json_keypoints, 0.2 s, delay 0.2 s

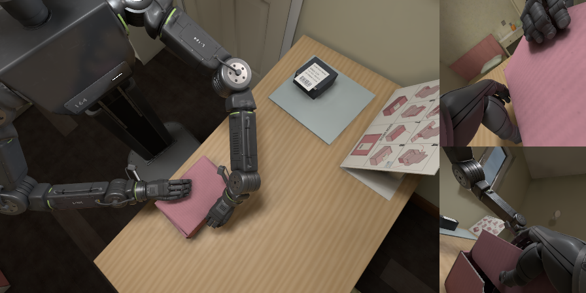R 401 -5 902, 28 71 -65, 61 39 69, 50, tips 11 10 104, 17 73 105, 3 72 105, -10 73 102, -23 74 92. L 534 17 834, -11 -8 -99, -15 99 -6, 60, tips 12 -3 105, 17 -75 106, 3 -75 106, -11 -76 102, -22 -75 92. Base. Camera 651 18 1669, -31 18 -93, 67 74 -8
{"right": {"points": [366.9, -89.4, 979.6, 379.2, -18.3, 877.5, 422.1, 9.1, 926.0], "thumb": [10.9, 9.8, 103.8], "index": [17.5, 72.8, 105.1], "middle": [3.1, 72.4, 105.2], "ring": [-10.2, 72.8, 102.0], "little": [-23.4, 74.4, 91.8]}, "left": {"points": [547.4, 26.2, 952.5, 527.9, 56.1, 831.1, 539.9, -22.9, 836.2], "thumb": [11.7, -2.7, 104.5], "index": [17.4, -75.4, 105.5], "middle": [3.3, -75.2, 105.6], "ring": [-10.6, -76.3, 102.4], "little": [-22.3, -74.9, 91.6]}, "base": [0.0, 0.0, 0.000]}

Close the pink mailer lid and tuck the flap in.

{"right": {"points": [360.7, -79.7, 981.0, 370.6, -25.7, 868.6, 415.1, 8.7, 911.2], "thumb": [8.9, 9.0, 104.1], "index": [17.5, 73.1, 105.3], "middle": [3.2, 73.1, 105.3], "ring": [-10.1, 72.6, 102.0], "little": [-23.3, 74.4, 91.8]}, "left": {"points": [546.7, 25.3, 952.2, 527.0, 55.0, 830.9, 539.2, -23.2, 835.7], "thumb": [17.2, -3.8, 105.0], "index": [18.4, -76.4, 104.5], "middle": [3.3, -75.4, 105.6], "ring": [-10.5, -76.4, 102.4], "little": [-23.0, -77.7, 90.4]}, "base": [0.0, 0.2, 0.000]}
